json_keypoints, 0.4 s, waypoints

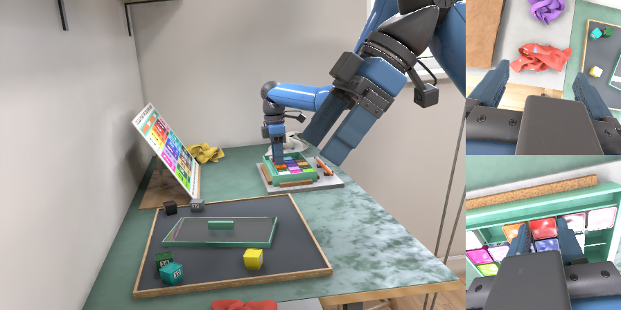R 262 -677 60, -1 0 -100, -21 -98 0, 41. L 495 131 313, 63 -13 -77, -20 -98 0, 94. Camera 750 650 457, -24 -94 -25, -96 27 -10
{"right": {"points": [263.7, -677.3, 180.4, 268.7, -647.4, 60.4, 256.2, -707.0, 60.5]}, "left": {"points": [419.3, 146.5, 405.1, 483.5, 75.4, 313.2, 506.1, 187.1, 313.2]}}

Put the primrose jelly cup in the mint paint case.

{"right": {"points": [273.8, -653.6, 212.1, 280.5, -623.9, 92.1, 267.9, -683.5, 92.1]}, "left": {"points": [419.4, 146.6, 405.1, 483.6, 75.4, 313.1, 506.3, 187.2, 313.1]}}
